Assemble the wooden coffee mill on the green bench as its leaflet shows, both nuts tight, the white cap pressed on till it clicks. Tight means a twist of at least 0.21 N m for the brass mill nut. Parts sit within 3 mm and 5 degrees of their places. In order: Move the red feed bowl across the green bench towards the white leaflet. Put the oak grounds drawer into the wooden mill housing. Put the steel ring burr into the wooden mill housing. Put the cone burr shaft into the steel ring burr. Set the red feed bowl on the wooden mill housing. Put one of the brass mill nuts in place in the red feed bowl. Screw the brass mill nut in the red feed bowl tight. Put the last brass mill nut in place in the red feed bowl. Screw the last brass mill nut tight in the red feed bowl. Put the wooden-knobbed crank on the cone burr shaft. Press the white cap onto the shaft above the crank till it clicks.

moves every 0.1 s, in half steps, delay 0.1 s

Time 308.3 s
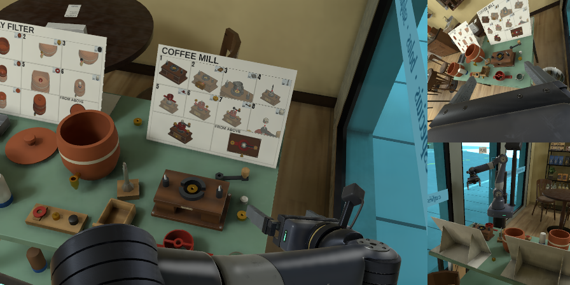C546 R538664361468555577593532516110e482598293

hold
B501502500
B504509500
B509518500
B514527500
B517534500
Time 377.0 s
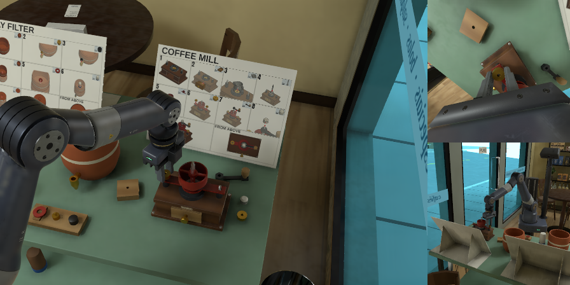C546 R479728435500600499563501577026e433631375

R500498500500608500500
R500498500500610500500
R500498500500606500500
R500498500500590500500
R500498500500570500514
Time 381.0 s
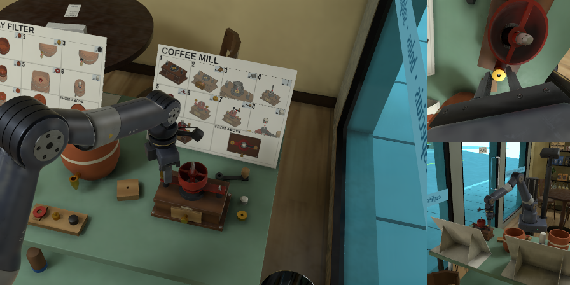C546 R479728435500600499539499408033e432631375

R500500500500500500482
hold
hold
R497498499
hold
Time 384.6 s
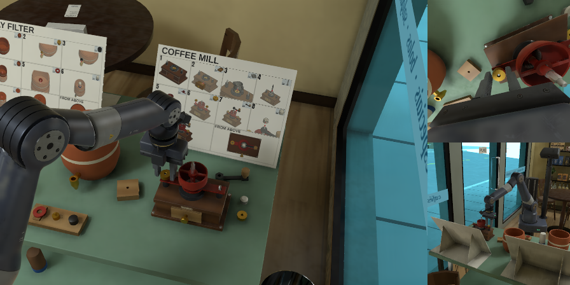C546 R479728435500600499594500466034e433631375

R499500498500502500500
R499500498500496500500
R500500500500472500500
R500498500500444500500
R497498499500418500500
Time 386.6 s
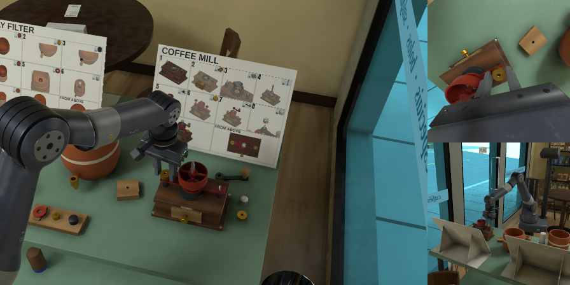C546 R479728435500600499406500533033e433631375

R499498498500390500500
R500498500500392500500
R500498500500390500500
R497500499500392500500
R497500499500390500500
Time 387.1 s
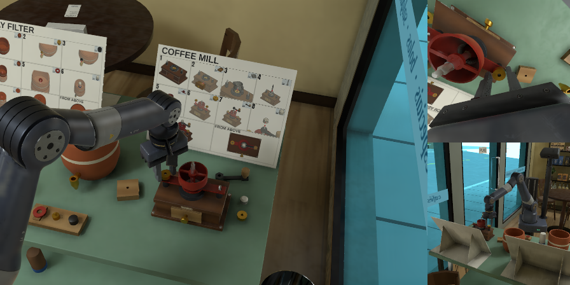C546 R479728435500600499418499443033e433631376

R499498498500390500500
R500498500500392500500
R500498500502394499500
R499500498500410500500
R499500498500432500500
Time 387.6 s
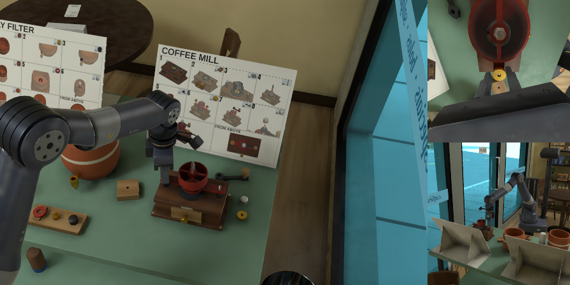C546 R479728435500600499515499401033e432631376

R500500500500460500500
R499498498
hold
R499498498500500500482
hold
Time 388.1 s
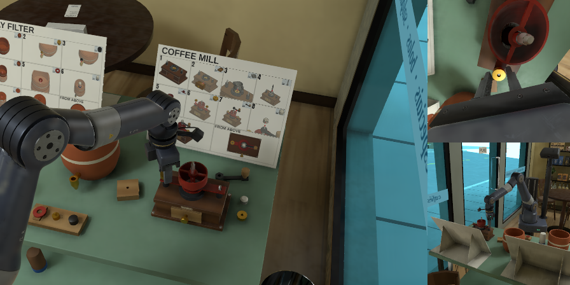C546 R479728435500600499539499408033e432631376

hold
hold
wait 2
R500500500502528499500
R500500500502558499500
R500500500500584500500
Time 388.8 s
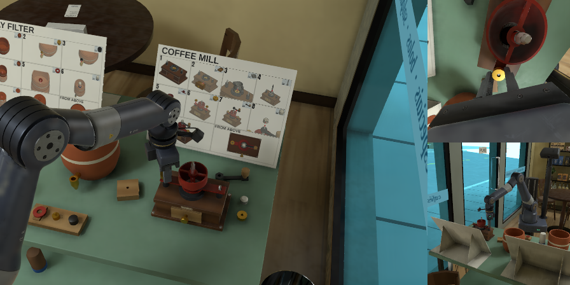C546 R479728435500600499531499405027e432631375

R500500500500600500500
R500500500500608500500
R500500500500610500500
R500500500500610500500
R500500500500608500500
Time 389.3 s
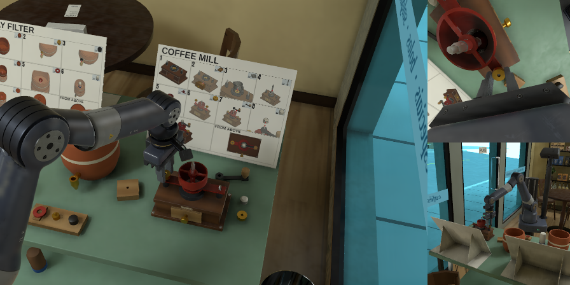C546 R479728435500600499451499413027e433631376

R500500500500610500500
R500500500500610500500
R500500500500610500500
R500500500500610500500
R500500500500610500500
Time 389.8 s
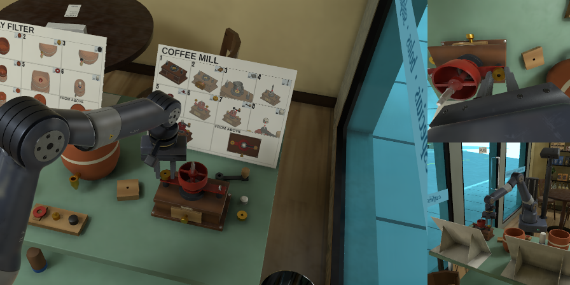C546 R479728434500600499400500507027e433631375

R500500500500610500500
R500500500500610500500
R500500500500608500500
R500500500500608500500
R500500500500610500500
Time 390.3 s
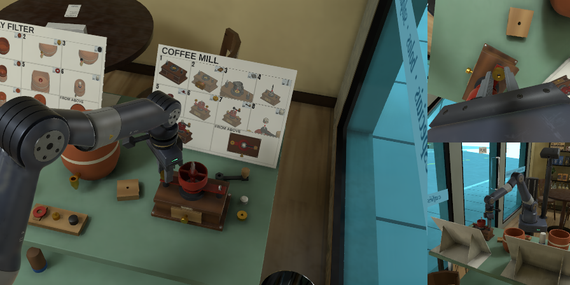C546 R479728435500600500456500590027e433631375

R500500500500610500500
R500500500500608500500
R500500500498608501500
R500500500498610501500
R500500500500608500500
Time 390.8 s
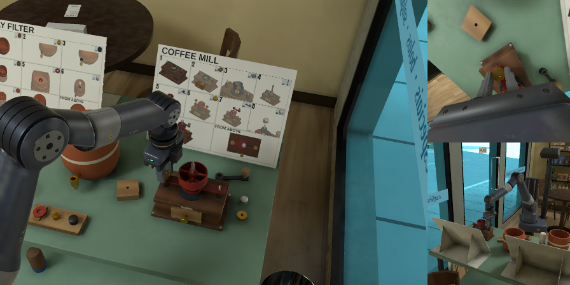C546 R479728435500600499555501583027e433631375

R500500500500608500500
R500500500500610500500
R500500500499608498500
R500500500499592498500
R500500500500568500514
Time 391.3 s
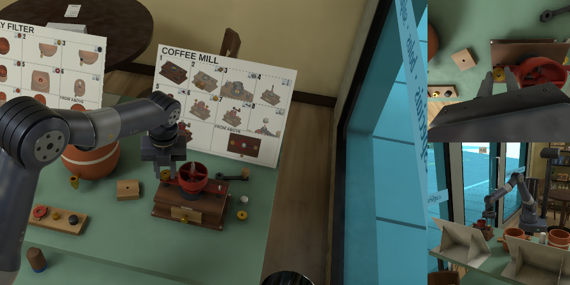C546 R479728435500600499600500506027e433631376

R500500500500538500506
hold
hold
R499498498500496500500
R499498498502474499500
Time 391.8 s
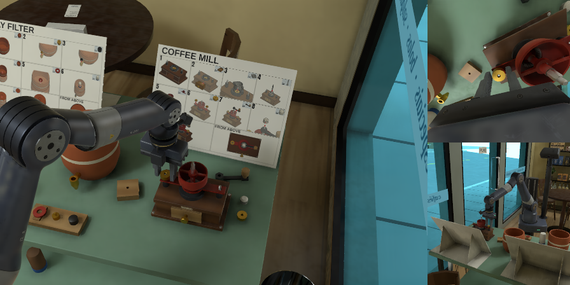C546 R479728435500600499593500464033e433631376

R499498498502444499500
R499498498500418500500
R499498498500400500500
R497500499500394500500
R497500499500392500500
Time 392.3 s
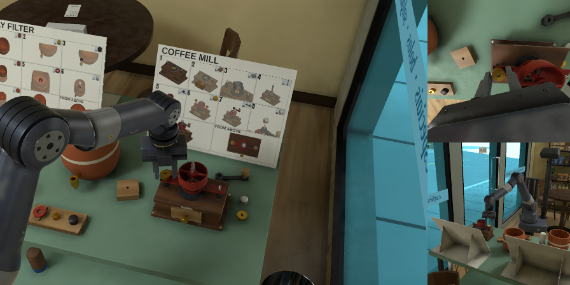C546 R479728435500600499598500522033e433631375

R500500500500390500500
R500498500500390500500
R499498498500390500500
R499498498500390500500
R499500498500392500500
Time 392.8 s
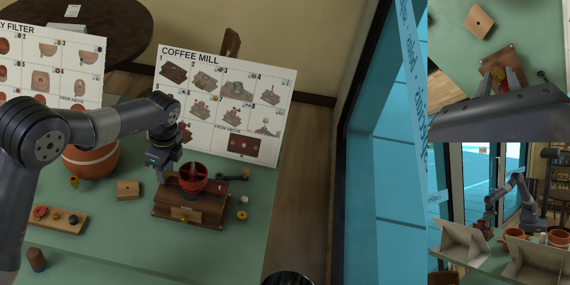C546 R479728435500600499531501595033e433631376

R500500500500392500500
R500498500500390500500
R499498498500392500500
R499498498500390500500
R499500498500390500500
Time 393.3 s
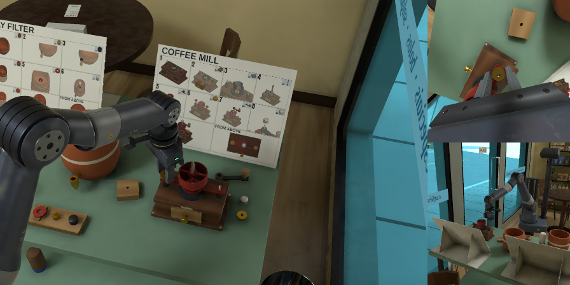C546 R479728435500600499434501575033e433631376

R499500498500392500500
R499500498500392500500
R500498500500392500500
R500498500500390500500
R499498498500392500500
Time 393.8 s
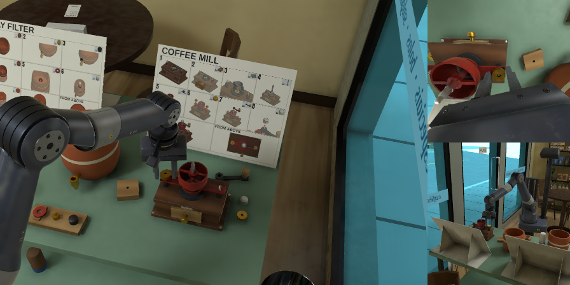C546 R479728435500600499402500481033e433631375

R499500498500392500500
R499500498500390500500
R498498501500390500500
R498498501500392500500
R499500498500394500500
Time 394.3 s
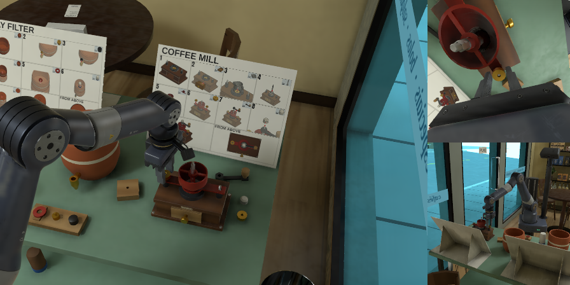C546 R479728435500600499457499410033e433631376

R499500498500410500500
R499498498500430500500
R499498498500462500500
hold
hold
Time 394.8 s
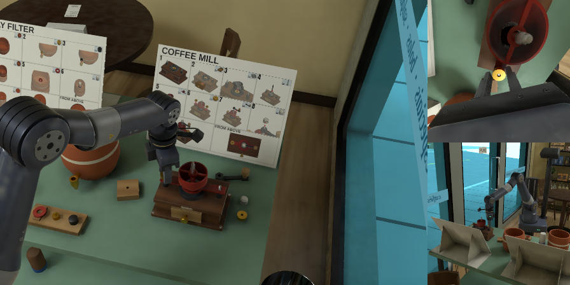C546 R479728435500600499538499408033e433631376

R500498500502500499482
hold
hold
hold
hold
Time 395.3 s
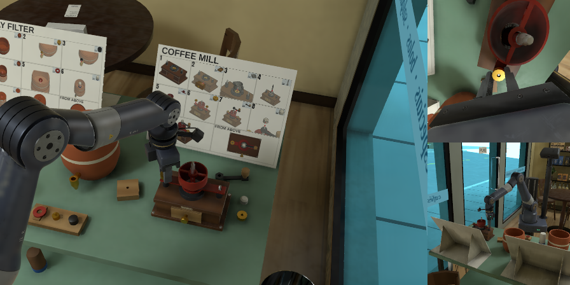C546 R479728435500600499539499408027e432631375

hold
R499500498500528500500
R499500498500558500500
R499500498500584500500
R498500501500600500500
R498500501500608500500
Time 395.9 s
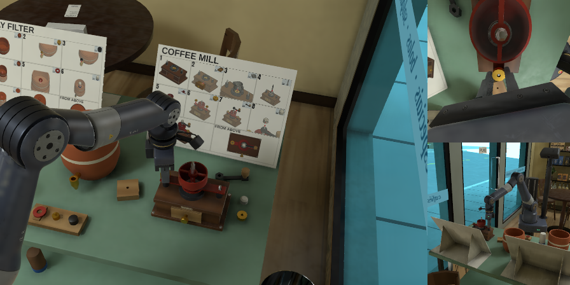C546 R479728435500600499510499401027e432631375

R498500501500608500500
R498500501500608500500
R498500501500610500500
R500500500500610500500
R500500500500610500500
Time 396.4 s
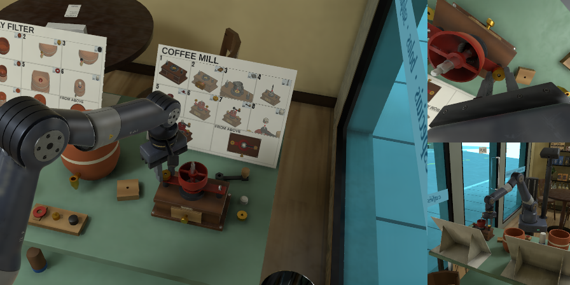C546 R479728434500600499420500439027e433631376

R500500500500608500500
R500500500500608500500
R500500500500610500500
R500500500500608500500
R500500500500608500500
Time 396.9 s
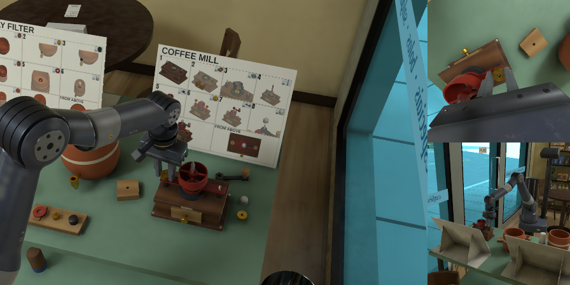C546 R479728434500600499412500547027e433631376

R500500500500608500500
R500500500500610500500
R500500500500612500500
R500500500500610500500
R500500500499608498500
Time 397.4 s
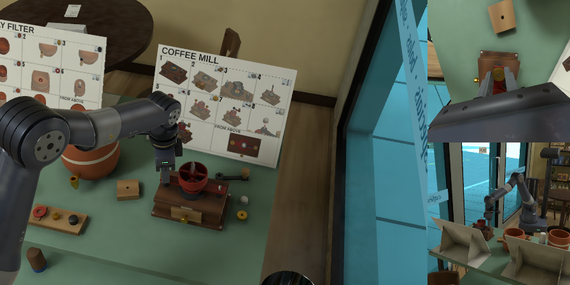C546 R479728435499600499496501600027e433631376

R500500500499610498500
R500500500500610500500
R500500500500610500500
R500500500500608500500
R500500500500610500500
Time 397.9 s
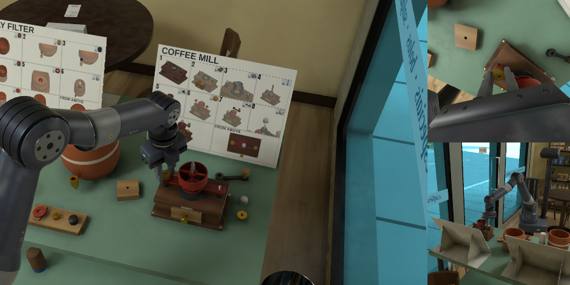C546 R479728435500600499584501555027e433631376

R500500500500606500500
R499500498500592500500
R499500498500570500515
R499500498500538500507
R499500498500512500500
